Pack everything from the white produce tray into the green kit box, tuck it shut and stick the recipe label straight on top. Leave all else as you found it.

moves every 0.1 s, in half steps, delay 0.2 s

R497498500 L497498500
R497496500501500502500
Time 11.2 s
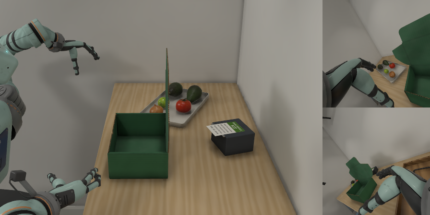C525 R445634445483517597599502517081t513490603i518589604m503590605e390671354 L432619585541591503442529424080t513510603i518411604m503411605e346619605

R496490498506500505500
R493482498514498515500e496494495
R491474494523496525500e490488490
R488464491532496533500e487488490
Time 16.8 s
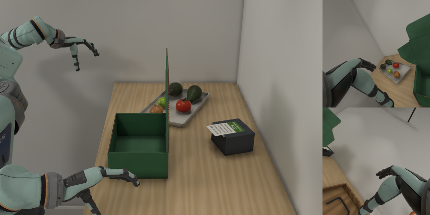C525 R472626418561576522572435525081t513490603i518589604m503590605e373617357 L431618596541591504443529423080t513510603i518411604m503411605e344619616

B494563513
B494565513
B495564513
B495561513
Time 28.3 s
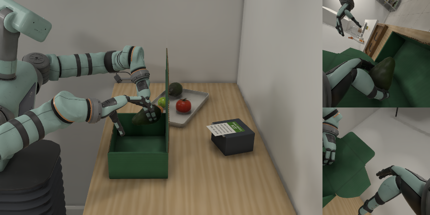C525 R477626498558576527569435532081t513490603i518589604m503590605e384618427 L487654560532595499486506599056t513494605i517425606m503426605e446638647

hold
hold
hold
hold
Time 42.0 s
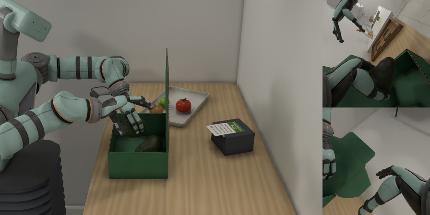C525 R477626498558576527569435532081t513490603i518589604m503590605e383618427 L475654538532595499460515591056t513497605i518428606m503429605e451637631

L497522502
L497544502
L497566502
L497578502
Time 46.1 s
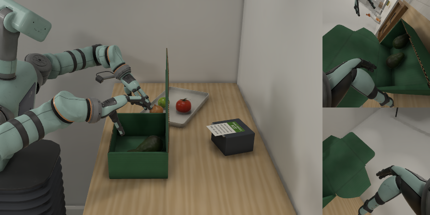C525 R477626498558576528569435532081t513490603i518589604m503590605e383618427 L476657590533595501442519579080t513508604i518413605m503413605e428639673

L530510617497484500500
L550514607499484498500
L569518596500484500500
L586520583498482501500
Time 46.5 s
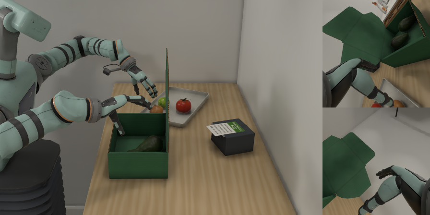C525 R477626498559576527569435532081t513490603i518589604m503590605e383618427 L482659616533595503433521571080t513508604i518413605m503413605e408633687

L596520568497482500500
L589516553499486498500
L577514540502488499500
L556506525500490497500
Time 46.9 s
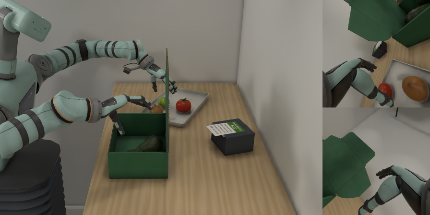C525 R477626498558576527569435532081t513490603i518589604m503590605e383618427 L501663634531595505425522562080t513508604i518413605m503413605e409638686

L534502512
L514500505502498499500
L502498499
hold
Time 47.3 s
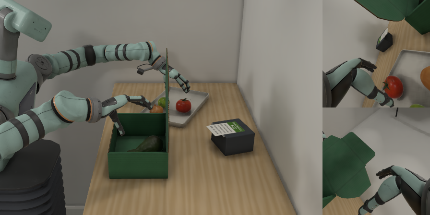C525 R477626498558576527569435532081t513490603i518589604m503590605e383618427 L513665639531595506422522558080t513508604i518413605m503413605e416642682

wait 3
L499496498
hold
hold
L502510499t500501500i500499500m500499500
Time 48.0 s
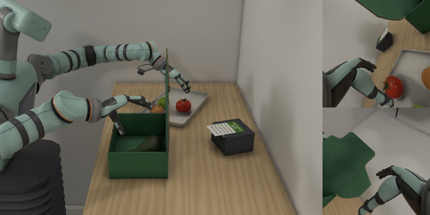C525 R477626498558576527569435532081t513490603i518589604m503590605e383618427 L513665639531595507421522558080t513508604i518413605m503413605e417642682

L507524500
L516544501
L520560503
L518556504
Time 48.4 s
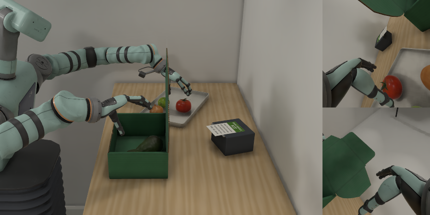C525 R477626498558576527569435532081t513490603i518589604m503590605e383618427 L514669639531595507421522558080t513509604i518412605m503412605e417644681

L515542504500498497500
L508532501
L504522502
L501508502
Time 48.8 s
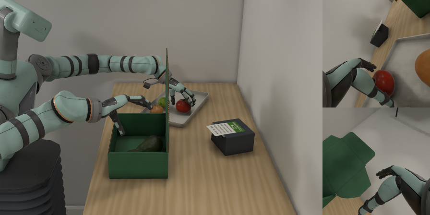C525 R477626498558576527569435532081t513490603i518589604m503590605e383618427 L519681639532595507421522557080t513509604i518412605m503412605e419651678

L500500500
hold
hold
Lt500494501i500503501m500503500
L497496500t500492501i500505501m500505500
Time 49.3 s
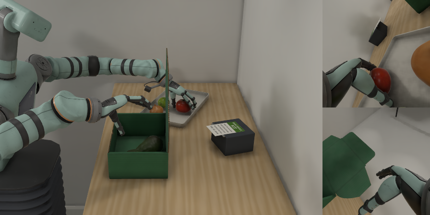C525 R477626498558576527569435532081t513490603i518589604m503590605e383618427 L519684640532594507421523557080t513509604i518412605m503412605e420653678

hold
Lt499495500i500503500m500505500
Lt499496500i500503500m500505500
Lt500496500i500503500m500505500
Lt500501500i500503500m500505500
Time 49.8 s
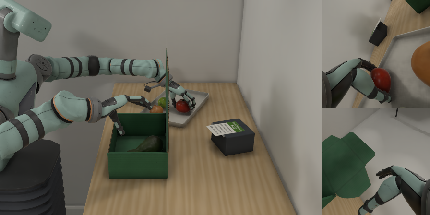C525 R477626498558576527569435532081t513490603i518589604m503590605e383618427 L519684640532594507421523557070t513501605i518418606m503418605e420653678

Li500503500m500505500
Li500503500m500505500
Lt500501500i500503500m500505500
Lm500501500
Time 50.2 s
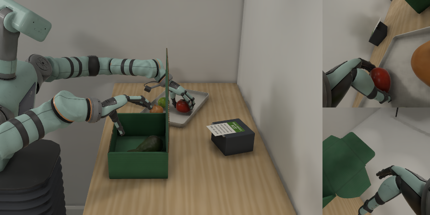C525 R477626498558576527569435532081t513490603i518589604m503590605e383618427 L519684640532594507421523557065t513501605i518422606m503425605e420653678

Li500503500m500499500
hold
Li500503500
hold
Lt500497501i500499500m500501500
Lt500492501i500503500m500503500
Lt500486501i500506500m500505500
L497494500t500486500i500508500
L497486500m500505499
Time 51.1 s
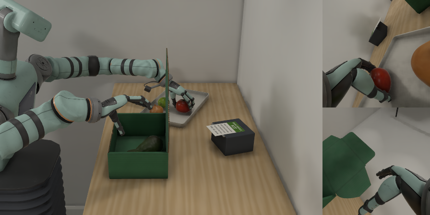C525 R477626498558576527569435532081t513490603i518589604m503590605e383618427 L519684640532594507421523557060t513499605i518426606m503426605e420653678

L496472498i500508500
L489448496i500509500m500506499
L478430491498498501500t501488500
L452430476495490504500
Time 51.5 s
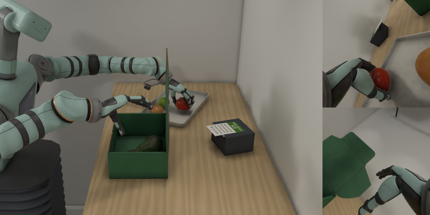C525 R477626498558576527569435532081t513490603i518589604m503590605e383618427 L519680639532594507421523557056t513497605i518428606m503428605e420651678

L426438460492484506500
L411454451490480507500
L406464448489478508500
L407468439489476508500
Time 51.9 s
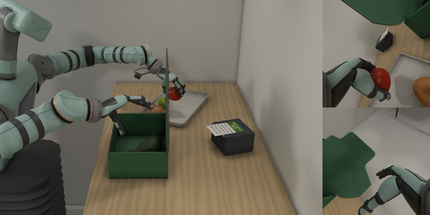C525 R477626498558576527569435532081t513490603i518589604m503590605e383618427 L507666633529595506416523549055t513497605i518428606m503429605e416643682

L413466433490476510500
L424464424488476511500
L438464414487476510500
L460464400487476510500
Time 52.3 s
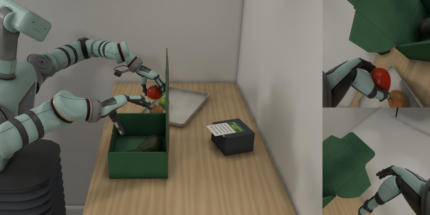C525 R477626498558576527569435532081t513490603i518589604m503590605e383618427 L488659619523597503407521531055t513497605i518429606m503429605e412635685

L480468393489476508500
L495480389489478508500
L500492390489478508500
L504504405490480507500
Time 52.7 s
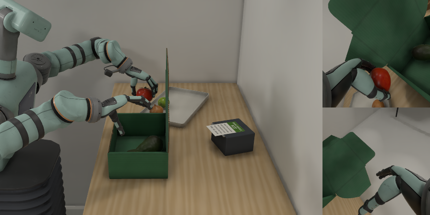C525 R477626498558576527569436532081t513490603i518589604m503590605e383618427 L481653597517599498402517511055t513497605i518429606m503429605e428631674

L504510422494484505500
L503508448494490502500
L501504472496494501500
L500500490
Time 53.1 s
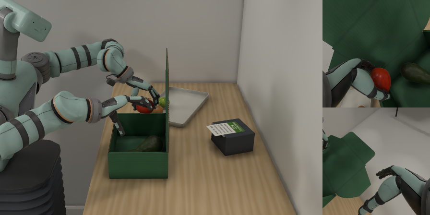C525 R477626498558576527569435532081t513490603i518589604m503590605e383618427 L482655577512599494401512497055t513497605i518429606m503429605e443627654

L497498500
hold
hold
hold
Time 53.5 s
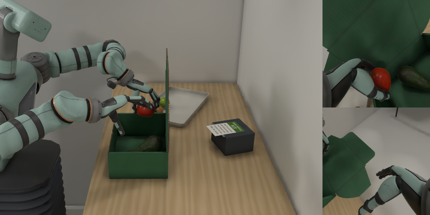C525 R477626498558576527569435532081t513490603i518589604m503590605e383618427 L482656574512599493401511495055t513497605i518429606m503429605e445627650

hold
hold
L498498504
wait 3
L498506501
L498522501e502528499
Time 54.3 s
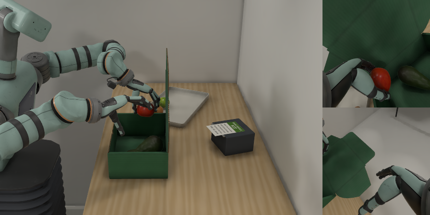C525 R477626498558576527569435532081t513490603i518589604m503590605e383618427 L482656575512599493401512495055t513497605i518429606m503429605e445627650

L497546502498498501500
L498564501
L498578501
L497580500
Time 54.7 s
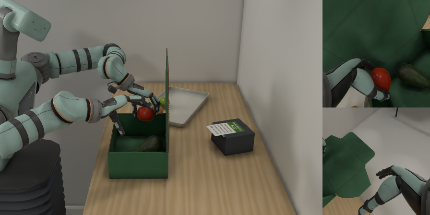C525 R477626498559576527569435532081t513490603i518589604m503590605e383617427 L482662575511599493401511494055t513497605i518429606m503429605e445632650

L496562501
L496542501
L498528501t499488500i499508499m501504500
L498518501
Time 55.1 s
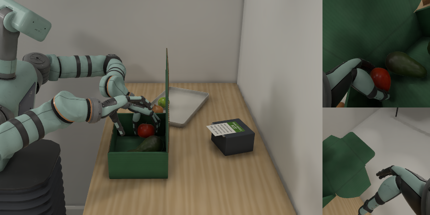C525 R477626498558576527569435532081t513490603i518589604m503590605e383618427 L482679574511599493401511494055t513497605i518429606m503429605e444643651

L497508502
hold
hold
L500498503
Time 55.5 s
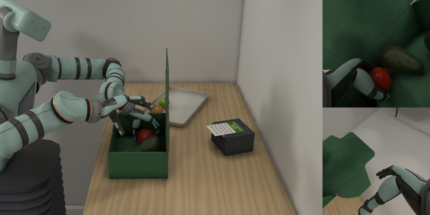C525 R477626498559576527569435532081t513490603i518589604m503590605e383617427 L482683574511599493401511494055t512497605i518429605m504429605e444647651

Lt501491500i499505500m500503500
Lt500497500i500502500m500501500
Lt500501500i500499500m500499500
Li500499500m500498500
Lt500501500i500498500m500498500
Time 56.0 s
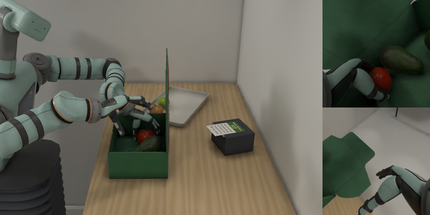C525 R477626498558576527569435532081t513490603i518589604m503590605e383617427 L482684574511599493401511494056t513497605i518429605m504429605e444647651

Lt500501500i500497500m500497500
Lt500505500i500492500m500493500
Lt500508499i500491500m500491500
Lt500507499
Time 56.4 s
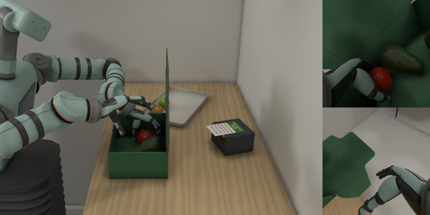C525 R477626498558576527569435532081t513490603i518589604m503590605e383617427 L482684575511599493401511494061t513500605i518426605m504426605e444647651

Lt500503500m500496500
Lt500499500
L497486502t500497501
L497472502
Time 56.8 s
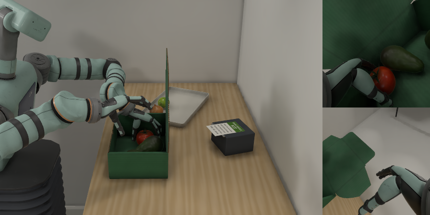C525 R477626498558576527569435532081t513490603i518589604m503590605e383617427 L483684575511599493401511494077t512507604i518417605m504418605e444647651

L498448501t500499500
L496426501
L483408500502502499500
L465398503503506498500
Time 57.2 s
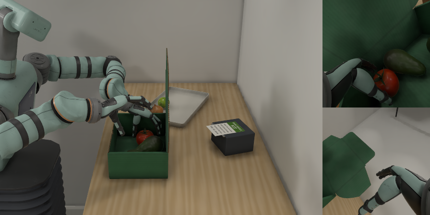C525 R477626498558576527569435532081t513490603i518589604m503590605e383618427 L483678575511599492401511494075t513505605i518417605m504417605e444643651

L440408507506510498500
L424424514509516496500
L446444538512522496500
L483462568515524496500e461504564
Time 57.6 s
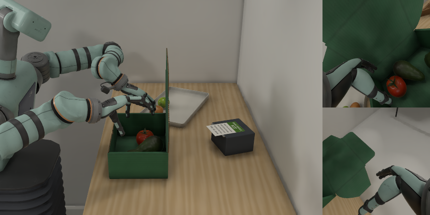C525 R477626498558576527569435532081t513490603i518589604m503590605e383618427 L475658575513599494401513499075t513505604i518417605m504417605e444627652

L520490587515522496500
L542516596512520496500
L547528600511518494500
L540534600511518494500
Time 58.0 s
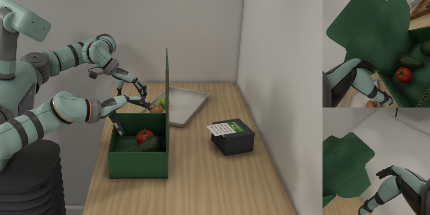C525 R477626498558576528569435532081t513490603i518589604m503590605e383618427 L471650588516599502403516517075t513505604i518417605m504417605e436626665

L535538601511518494500
L531538599511518494500
L527532587509514496500
L522528571509512496500
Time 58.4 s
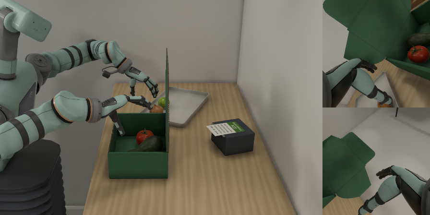C525 R477626498558576528569435532081t513490603i518589604m503590605e383618427 L480658610520598506407517532075t513505604i518417605m504417605e419636681

L514520549508508497500
L507510530503504498500e485508506
L502502513502502499500
hold
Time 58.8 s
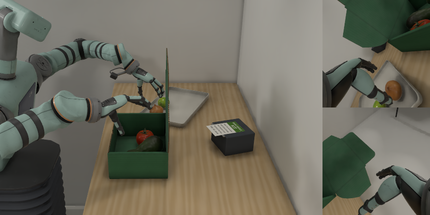C525 R477626498558576527569435532081t513490603i518589604m503590605e383618427 L486665626524597510411517541075t513505604i518417605m504417605e407636687

hold
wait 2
L497496500
L498496497
hold
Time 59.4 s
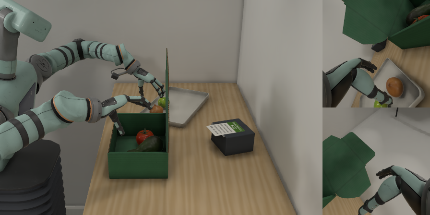C525 R477626498558576527569435532081t513490603i518589604m503590605e384618427 L486665628524596511411517542075t513505604i518417605m504417605e406637688

hold
hold
L501510502
L504526502
L511546504498502501500
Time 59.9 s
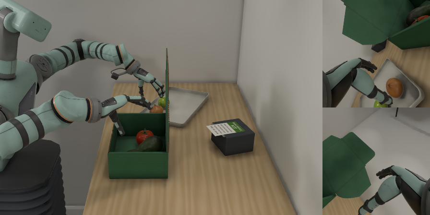C525 R477626498558576527569435532081t513490603i518589604m503590605e384618427 L486665627524596511411517542075t513505604i518417605m504417605e406637688

L515562506
L512560506
L508546504
L505532504
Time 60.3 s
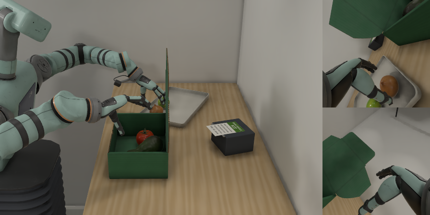C525 R477626498558576527569435532081t513490603i518589604m503590605e384618427 L489675628523597510411517543075t513505604i518417605m504417605e407643687

L504522502
L501510502
L498502501
hold
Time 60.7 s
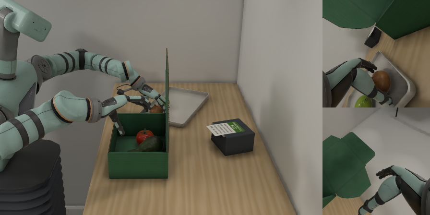C525 R477626498558576527569435532081t513490603i518589604m503590605e384618427 L491684629524597510411517543075t513505604i518417605m504417605e407648686

hold
Lt500497500i500503500m500502500
Lt500495500i500505500m500505500
Lt500495500i500505500
Lt500495500i500504500m500505500
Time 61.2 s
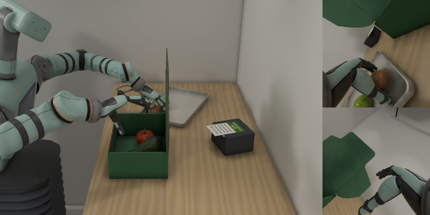C525 R477626498558576527569435532081t513490603i518589604m503590605e384618427 L491685629524597510411517543072t513503605i518419605m504418605e406649686

Lt500495500i500505500m500505500
Lt500495500m500505500
Lt500495500i500505500m500505500
Lt500496500i500505500m500505500
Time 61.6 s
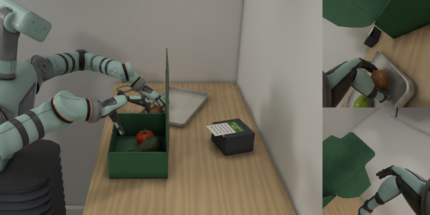C525 R477626498558576527569435532081t513490603i518589604m503590605e384618427 L491685629524597510411517543059t513497605i518425605m504425605e406649686

Lt500496500i500505500m500505500
Lt500501500i499500500m499500500
Lt500495500i500502500m500501500
Lt500488500i500506500m500502500
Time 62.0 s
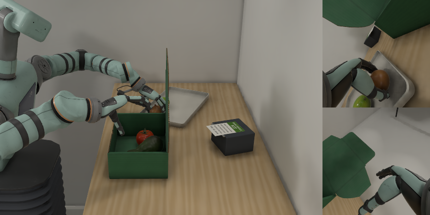C525 R477626498558576527569435532081t513490603i518589604m503590605e384618427 L491685629524597510411517543052t513494605i518429605m504429606e406649686

L497494500t500485499i500509499m500504499
L497486500m500505499
L496472498t501486499i500510499m500506499
L495448494
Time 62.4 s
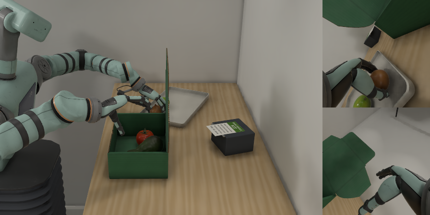C525 R477626498558576527569435532081t513490603i518589604m503590605e384618427 L491684629524597510411517543050t512492605i518430605m503429605e406649686

L490428483500504500500
L477422459500510500500
L468424434498516501500
L464434417498520501500
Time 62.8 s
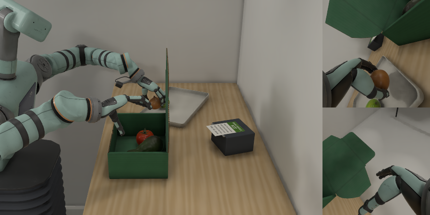C525 R477626498558576527569435532081t513490603i518589604m503590605e384618427 L489672626524597509412517545050t513492605i518430605m503429605e408643686

L462446406498522501500
L469454398497524502500
L478460394497524502500
L486468391497524502500
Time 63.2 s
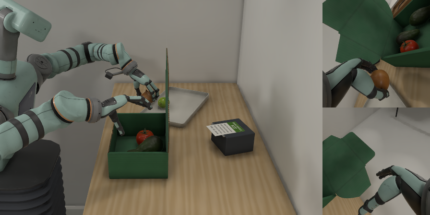C525 R477626498558576527569435532081t513490603i518589604m503590605e384618427 L482659607524597505420517558050t513492605i518430605m503429605e416639682

L492474389497524502500
L499480388498524501500
L507486388497524500500e566516411
L514494388496524501500
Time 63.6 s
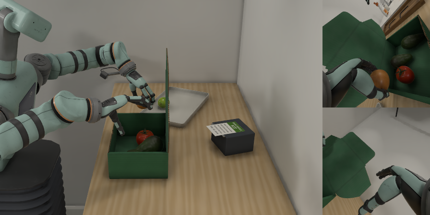C525 R477626498558576527569436532081t513490603i518589604m503590605e384618427 L480654582523597500431516571050t513492605i518430605m503429605e432638669

L520502390496524501500
L524508392497524500500
L528512397497522500500
L528512410494520499500
